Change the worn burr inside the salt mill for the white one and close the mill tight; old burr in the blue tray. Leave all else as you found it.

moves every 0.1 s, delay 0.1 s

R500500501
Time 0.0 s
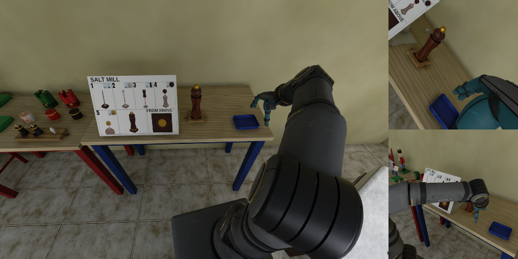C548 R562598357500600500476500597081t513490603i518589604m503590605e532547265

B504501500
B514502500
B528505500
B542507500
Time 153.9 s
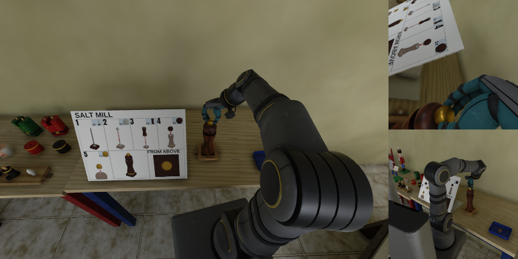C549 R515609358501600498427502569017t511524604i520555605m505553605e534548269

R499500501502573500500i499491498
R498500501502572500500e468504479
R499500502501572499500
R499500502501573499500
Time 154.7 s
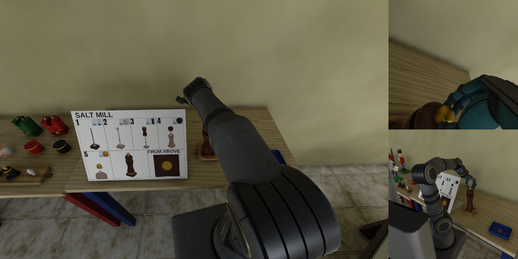C549 R515609358499600499569502573017t511524604i521555606m505553605e522549262

R501499503501577499500
R501500503501571499500
R501500502500560498500
R501501501499543498500t502507499i499495499m500498499
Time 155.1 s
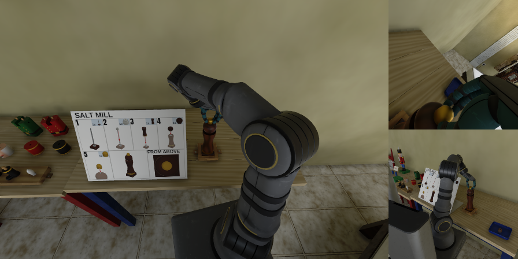C549 R515609358498600501600502502017t512524604i521555606m505552605e533551287

R501501500499526499500t499500500i500499500m500500499
Rt500499500i500501500m500501500
R501500500499504500500t500499500i500502500m500502500
R500500501499494500500t501498500i500503500m500502501
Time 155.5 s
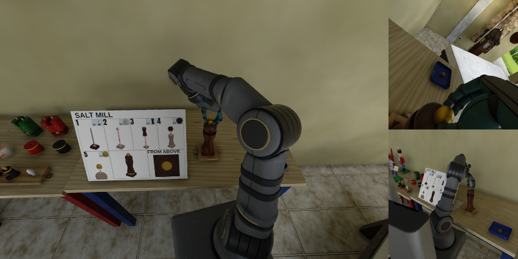C549 R515609358500600501596500472020t511522605i521556606m505554605e534556298

R500500501499482500500t501498500i500503500m500503500
R500500501499466500500t501493500i500506500m500508500
R500499500500449500500t501495500m500508500
R501499500500436500500t501497500i499503499m500506500
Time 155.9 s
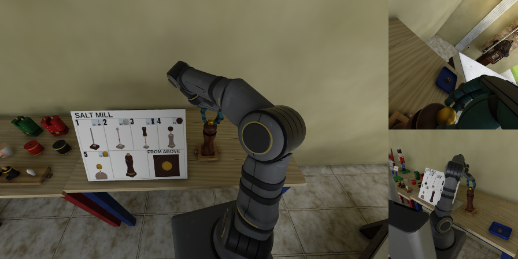C549 R515609359500600500600500492030t512518605i521561606m506560605e534554295

R501500499500428500500i499500499m500501500
R501501499500425499500
R501500500501425499500
R501498501502425500500
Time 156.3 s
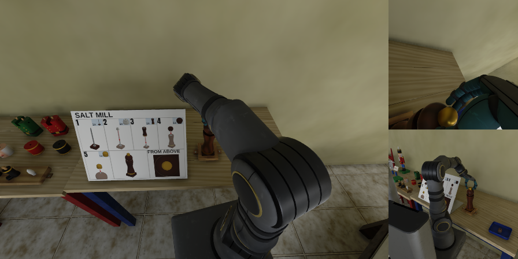C549 R515610358499600498578502563034t512516605i520562605m506563605e525549271

R501496502502425501500
R502496502502425501500
R502497502502426501500
R502499502501427501500
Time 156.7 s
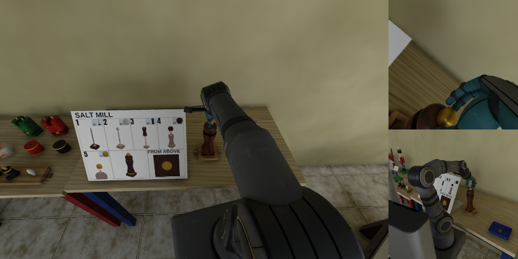C549 R515609358501600499499501600033t512516605i520562605m506562605e527550256

R501500502500426501500
R500500503500425501500
R499499503500424502500
R499499502501424502500
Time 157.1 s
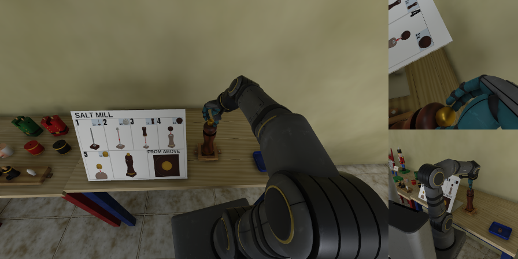C549 R515609358502600499436502577033t512516605i520562605m506562605e533549262

R499499502500424502500
R500499501500424502500
R500500501499423502500
R500500501499428501500
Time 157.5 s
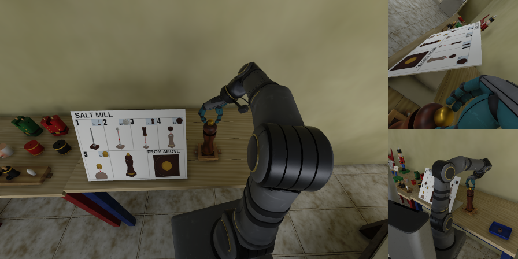C549 R515609358501600501400501507033t512516605i520562605m506562605e532549280

R500500501498439501500
R500500500498455501500t500506500i500496500m500495500
R500500500498473500500
R500500500499487500500t500506500i500496500m500495500
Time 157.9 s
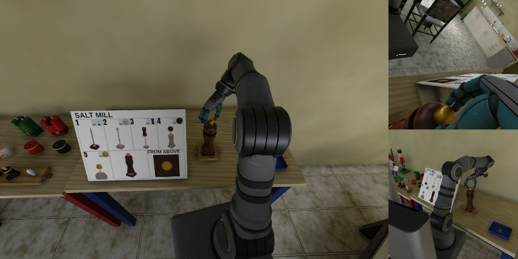C549 R515609358500600500416500446029t512519605i520560605m506560605e529555297

R500500500t500505500i500496500m500495500
Rt500504500i500496500m500495500
Rt500499500i500501500m500495500
Rt500503499i500499500m500499500
Rt501509498i499496499m500498499
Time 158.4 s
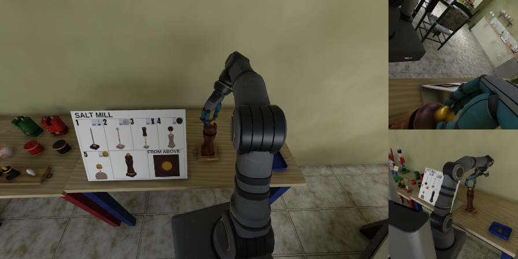C549 R515609358500600500420500440021t512522605i520557605m506554606e529556299

R501500500500501500500t501513497i499494499m500496498
R500500500500510500500t501513496m500495497
R500500500500522500500t502516495i499492498m499493497
R500500500500541500500t502518493i499491497m499492496
R500500500500557500500t503518494
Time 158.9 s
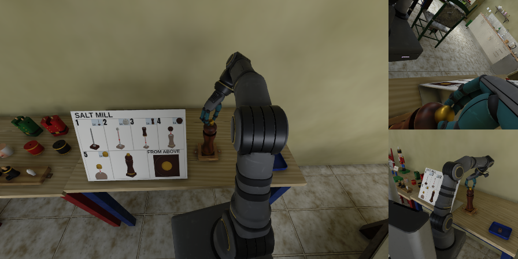C549 R515609358500600500415500447018t512525604i520557605m506554605e529555298

R501499500501568500500m500492497
R500499500501573500500t504520493i499490497m500491497
R501499500500575500500t504523491i498489497m500490496
R500500500500576501500t504525489i498487496m500489495
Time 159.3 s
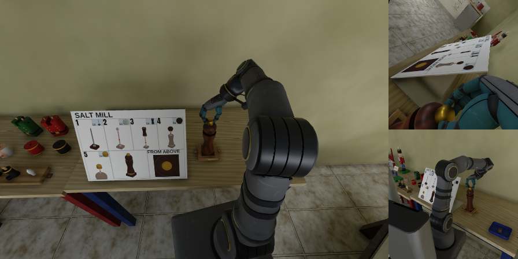C549 R515609358501600500402501518017t512525604i520556605m505553605e532549278

R500500500500576501500t504525490
R500500500501576500500m499489495
R499500501501574500500
R499500501502573499500
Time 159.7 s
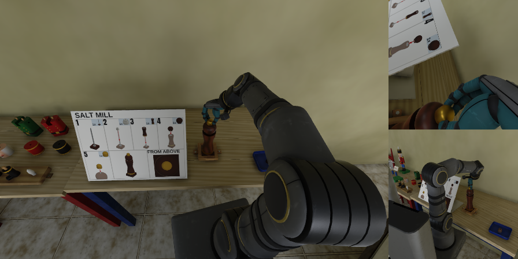C549 R515609358500600498438501578017t511526604i520556605m506554604e534548264

R499499502502572499500
R499500502502572499500e465503497
R500500503501573499500
R500500503501575499500t506525489
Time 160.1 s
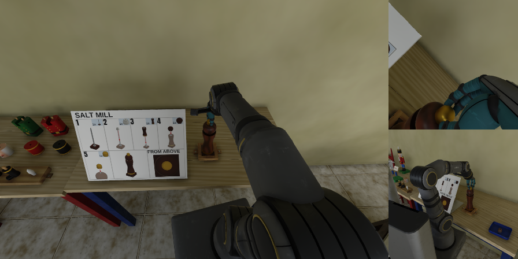C549 R515609358499600499520501598016t511526604i520556605m505553604e525550257

R500500502500576498500
R500500502501576498500
R501499502501576498500
R501499503501576499500
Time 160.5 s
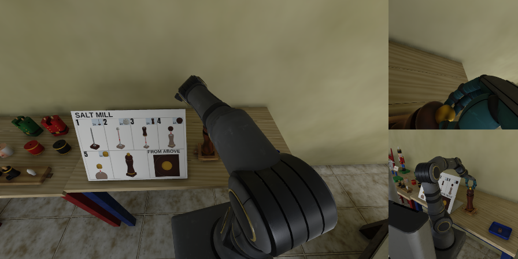C549 R515609358499600499578502562016t511526604i520556605m505554604e524549268

R502499503501569499500t507524490
R502500502500557499500t506522492i498488497m500490496
R501500500499539498500t502510497i499494498m500495498
R501500500499523499500t499500500i500500499m500501500
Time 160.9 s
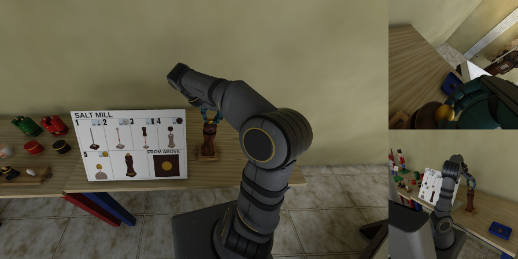C549 R515609358499600501600501492016t513526604i520556605m505553604e533553293

Rt499499500i500501500
R501500501499503500500t500499500i500502500m500502500
R501500500499492500500t500499499i500502500m500502500
R500500500500480500500t500497499i500504500m500504500
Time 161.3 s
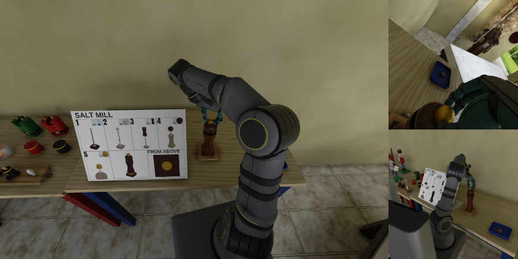C549 R515609358500600500596500472021t511523604i521558605m505555605e533556299

R500500500500463500500t501493500i500505500m500506500
R500499500500447500500i500502500m500506500
R500499500500435500500t501496501
R501500500500429500500m501501500
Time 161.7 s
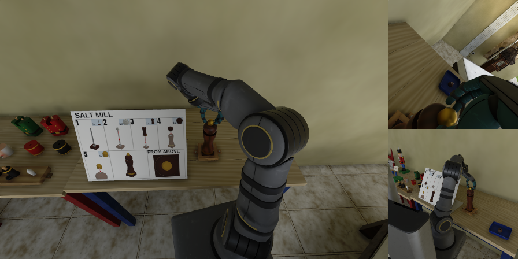C549 R515609358500600500600500503031t512518604i521562605m505561605e533552291

R501500500500427500500
R501500500500426500500
R501498501501426500500
R501497501502426501500
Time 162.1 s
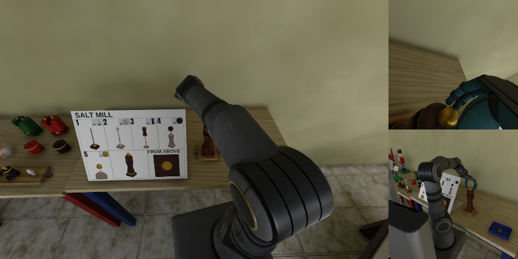C549 R515610358500600498570502571033t512516605i521562605m506562605e523549265

R502496502502427501500
R502497502502428501500
R502498502502429501500
R501500502501428501500
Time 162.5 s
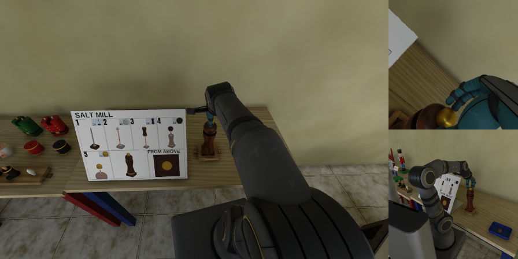C549 R515609358501600499499501600033t512516605i521562605m506562605e527550256

R500500502500427502500i499500500
R500500503500426502500
R499499503500425502500
R499499502500425502500
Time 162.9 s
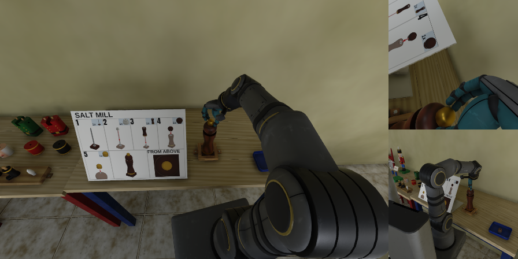C549 R515609358501600499423502564033t512516605i520562605m506562605e534548270

R499499502500425502500
R499500501499425502500
R500500501499432501500
R500500500499443501500t501501500i500501500
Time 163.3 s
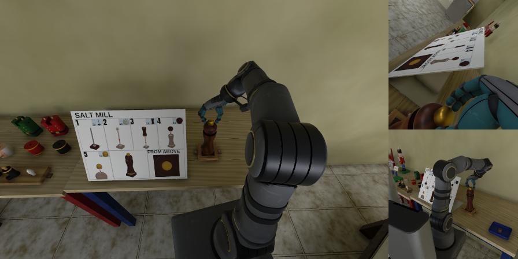C549 R515609359501600501400501500033t512516605i520562605m506562605e531550285

R500500500499460501500t501505500i500496500m500496500
R500500500499477501500
R500500500499489500500t500505500m500496500
Rt500505500i500496500m500496500
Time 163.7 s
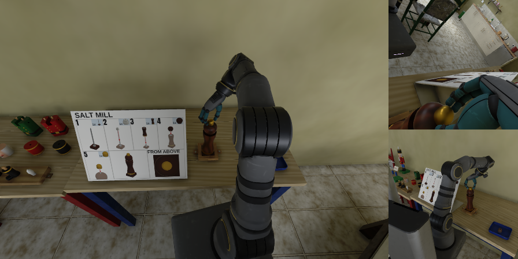C549 R515609358500600500413500450027t513520605i520559605m506559605e529555297

Rt500504500m500496501
Rt500502500i500496500m500496500
Rt500499500i500501500m500495500
Rm500497500
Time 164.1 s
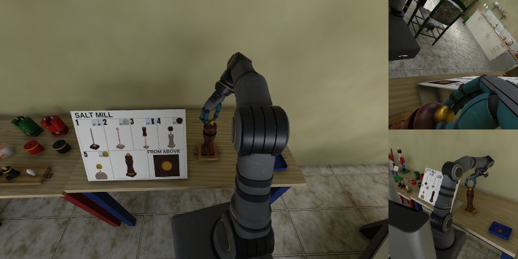C549 R515609358500600500415500447021t513522605i520557605m506554606e529555298

R501500500500503500500t501512497i500495499m499496498
R501500500500512500500t502521494i499491498m499493497
R501500500500525500500t501514496i499494499m499495498
R500500500500543500500t502515495i499493498m500494497
R500500500500558500500t502517495i499491498m500493497
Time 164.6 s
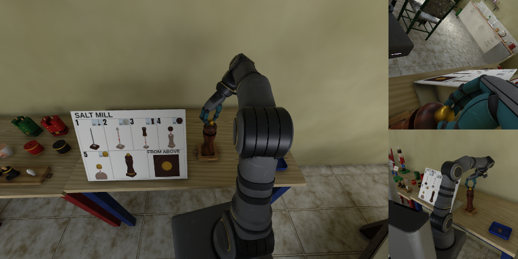C549 R515609358500600500409500460018t512525604i520556605m505553605e529554296

R500500500500569500500t503518494m500492497
R500500500500573500500t503521492i499490497m500491496
R501500500500575500500t504524491i498489496m499490496
R501500500501572500500t504526490i498488496m499489495
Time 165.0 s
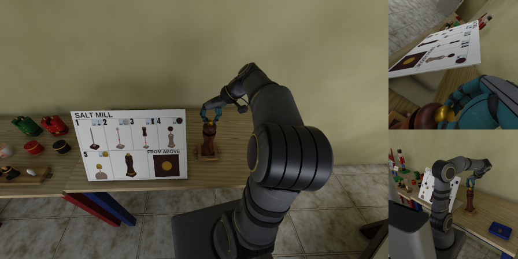C549 R515609359501600499404501529017t512525604i520555605m506553605e532549280

R500500500501563501500
R499499501502552500500
R499499501501543500500
R500500502501539500500
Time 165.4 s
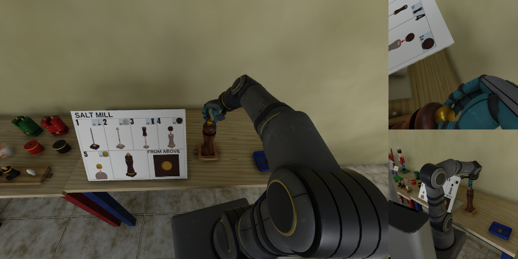C549 R515609358500600499443500582016t511525604i520555605m505553605e534549263

R500500501501537500500
R500500501501537500500
R500500501500537500500
R500500502500538500500
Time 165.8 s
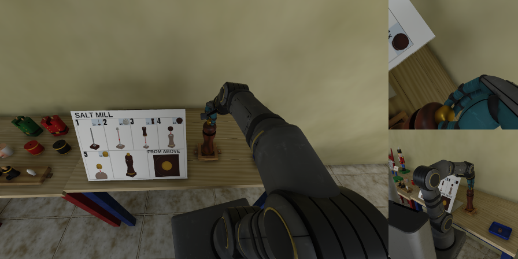C549 R515609358500600500485500599016t511525604i520555605m505553605e531549256

R500500502500538500500
R500500502500538500500t506525490i498487496e479501502
R500500501500538500500
R500500501500538500500
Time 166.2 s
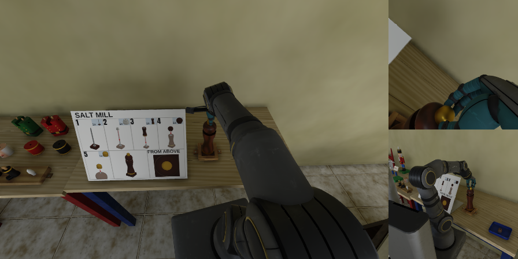C549 R515609358500600500525500597016t511525604i520555605m505553605e525550256

R500500501500538499500
R500500501500538499500
R500500501500538500500
R500500501500538500500
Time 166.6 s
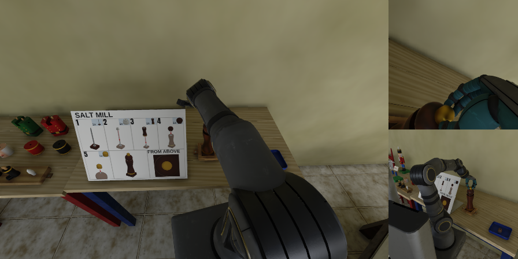C549 R515609358500600500557500582016t511526604i520555605m505553605e522549260

R500500501500538500500t508525489
R500500501500538500500
R501500501500538500500
R501500501500535500500
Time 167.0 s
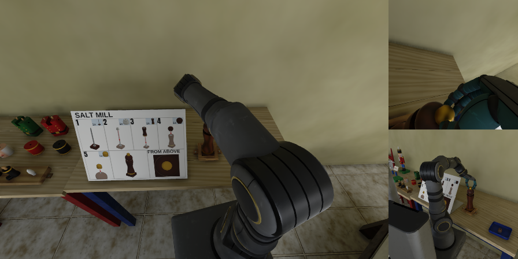C549 R515609358500600500584500554016t510526604i521555605m505553605e525549270

R501500501500527500500t509524490i497486495m500488495
R500500501500518500500
hold
hold
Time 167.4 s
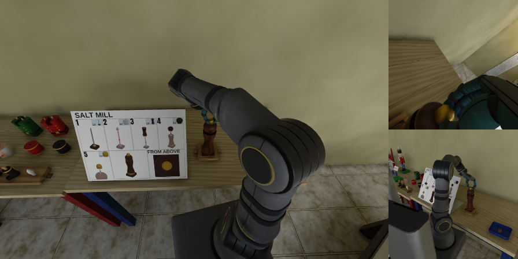C549 R515609358501600500596499528016t510526604i521556605m505553605e530550281

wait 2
Rt507517494i497489497m500492497
Rt502505499i499497499m500497499
R500500500500499501500t500499500i500501500m500501500
Rt500499500i500501500m500502500
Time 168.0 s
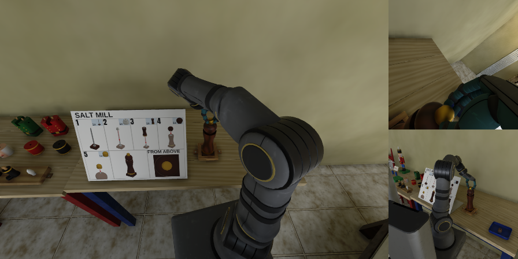C549 R515609359501600500596499526017t510525604i521556605m505553605e531550283

Rt501499500i500502500m500502500
R501499501t501500500i500501500m500501500
R501496501500498500500t501497500i500504500m500504500
R501492501500495500500t502489500i500509500m500510500
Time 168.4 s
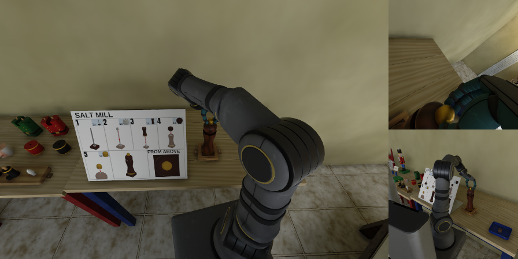C549 R515609358500600500596500528022t510523604i521559606m505557605e530550282

R501486501500490500500t503482500i499513500m500515500
R501480500500484500500t503480500i499516500m500517500
R500476499500480500500t501483500i499516500m500516500
R501474497500477500500t500490500i500509500
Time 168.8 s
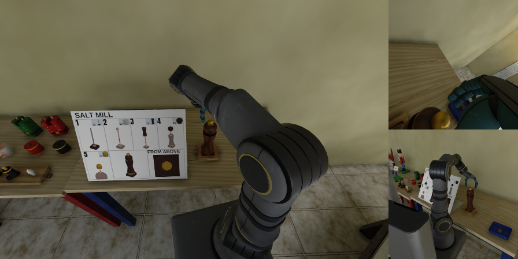C549 R515605358500600500593500538057t513505604i520575606m505573605e529549278

R501475494499476500500m500505500
R502477490499475500500t500499500
R503479484500475500500
R505481478500475500500
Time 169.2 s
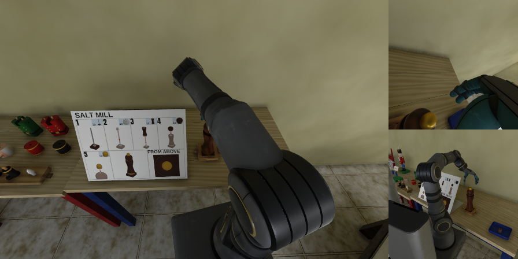C549 R516597356500600499580501560070t512498604i520581606m505581605e523549266

R505483475501476500500
R505485474500478500500
R505488478500482500500
R504491483500486500500
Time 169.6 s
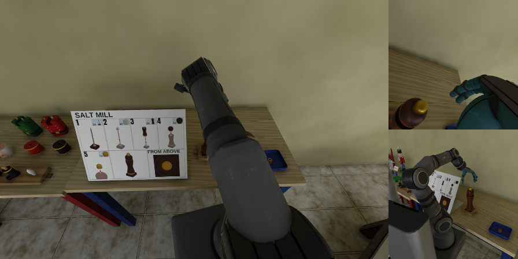C549 R517592349500600500562500578070t512498604i520581606m505581605e520552252

R503495490500491500500
hold
hold
hold
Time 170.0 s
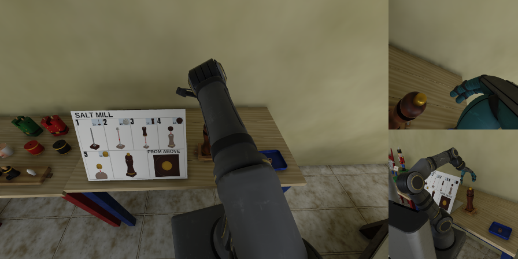C549 R518590345500600501554500584070t512498604i520581606m505581605e521554245

hold
hold
hold
hold
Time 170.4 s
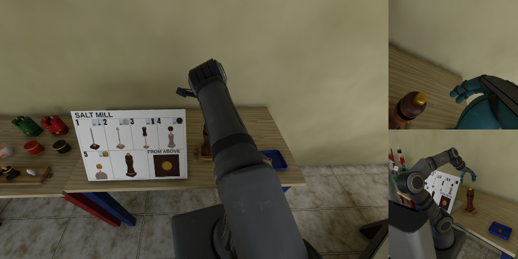C549 R518590345500600500554500584070t512498604i520581606m505581605e521554245

R501500501
hold
hold
hold
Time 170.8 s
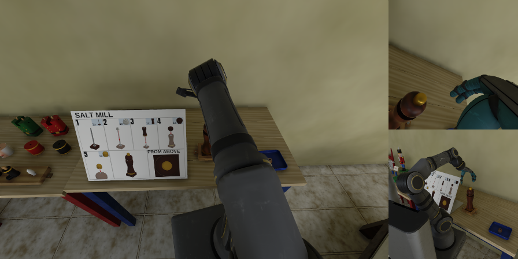C549 R518590345500600500554500584070t512498604i520581606m505581605e521554245

done
